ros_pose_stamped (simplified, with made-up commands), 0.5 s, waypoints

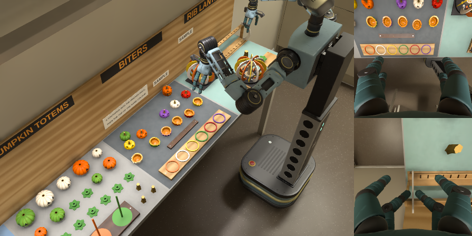R 566 -345 137, 0 0 -100, -1 100 0, 87, tips 19 -52 131, 19 51 131, -19 12 131, -19 -13 131. L 338 458 340, 0 0 -100, 0 -100 0, 112, tips 19 66 131, 19 -66 131, -19 -66 131, -19 66 131. Base. Camera -385 1499 1514, 44 -50 -75, -76 -64 -2
right_pose: {position: {x: 0.5655, y: -0.3450, z: 0.1368}, orientation: {x: 0.007, y: -1.000, z: 0.001, w: 0.002}}
right_gripper: {position: 0.0869}
right_thumb: {thumb_x: 0.0186, thumb_y: -0.0518, thumb_z: 0.1307}
right_index: {index_x: 0.0186, index_y: 0.0514, index_z: 0.1312}
right_middle: {middle_x: -0.0186, middle_y: 0.0123, middle_z: 0.1310}
right_ring: {ring_x: -0.0186, ring_y: -0.0128, ring_z: 0.1310}
left_pose: {position: {x: 0.3381, y: 0.4577, z: 0.3395}, orientation: {x: 1.000, y: 0.000, z: 0.001, w: 0.002}}
left_gripper: {position: 0.1117}
left_thumb: {thumb_x: 0.0186, thumb_y: 0.0661, thumb_z: 0.1311}
left_index: {index_x: 0.0186, index_y: -0.0661, index_z: 0.1310}
left_middle: {middle_x: -0.0186, middle_y: -0.0661, middle_z: 0.1310}
left_ring: {ring_x: -0.0186, ring_y: 0.0661, ring_z: 0.1311}
base: {forward: 0.0000, left: 0.0000, turn_left: 0.000}

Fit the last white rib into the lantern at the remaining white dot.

right_pose: {position: {x: 0.5651, y: -0.3447, z: 0.1350}, orientation: {x: 0.007, y: -1.000, z: 0.001, w: 0.000}}
right_gripper: {position: 0.0866}
right_index: {index_x: 0.0186, index_y: 0.0514, index_z: 0.1311}
right_middle: {middle_x: -0.0186, middle_y: 0.0063, middle_z: 0.1290}
right_ring: {ring_x: -0.0186, ring_y: -0.0058, ring_z: 0.1290}
left_pose: {position: {x: 0.3383, y: 0.4574, z: 0.3396}, orientation: {x: 1.000, y: 0.000, z: 0.001, w: 0.002}}
base: {forward: 0.0000, left: 0.0001, turn_left: 0.000}
